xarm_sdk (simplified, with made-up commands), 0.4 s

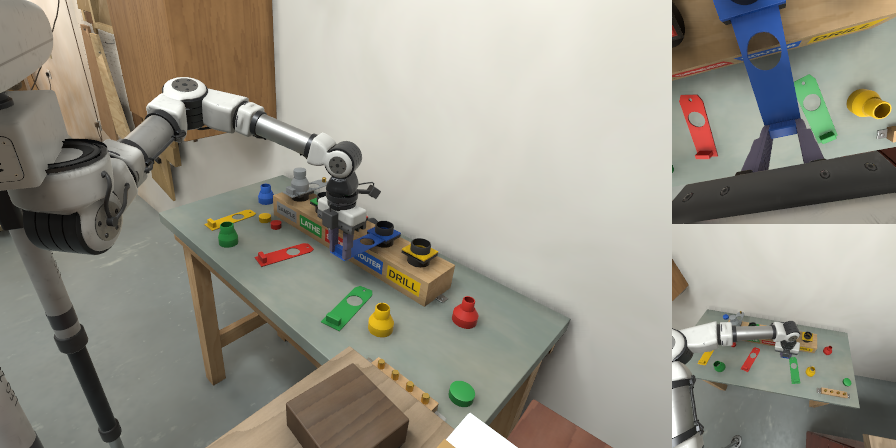R 720 87 113, 1 0 -100, 39 -92 0, 33. Base. Camera 415 -662 640, 32 81 -49, 94 -35 3
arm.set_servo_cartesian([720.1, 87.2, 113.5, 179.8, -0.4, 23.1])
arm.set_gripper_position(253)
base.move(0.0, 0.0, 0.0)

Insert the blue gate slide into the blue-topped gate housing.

arm.set_servo_cartesian([779.1, 112.1, 111.5, 179.8, -0.3, 23.1])
arm.set_gripper_position(160)
base.move(-0.9, -0.3, 0.0)
